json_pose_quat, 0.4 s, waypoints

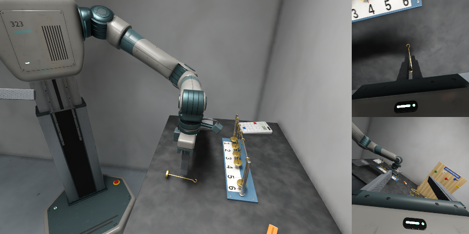R 548 -87 390, 46 88 -7, 83 -40 40, 128. L 631 305 51, -4 -5 -100, 72 -70 0, 10. Camera 1058 -3 541, -74 47 -47, 54 84 0
{"right": {"position": [0.548, -0.087, 0.390], "rotation": [0.228, -0.536, -0.499, -0.642], "gripper": 0.128}, "left": {"position": [0.631, 0.305, 0.051], "rotation": [0.015, 0.920, 0.390, -0.030], "gripper": 0.010}}

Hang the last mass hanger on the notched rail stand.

{"right": {"position": [0.549, -0.087, 0.389], "rotation": [0.227, -0.536, -0.498, -0.642]}, "left": {"position": [0.628, 0.307, 0.015], "rotation": [0.011, 0.917, 0.397, -0.033]}}
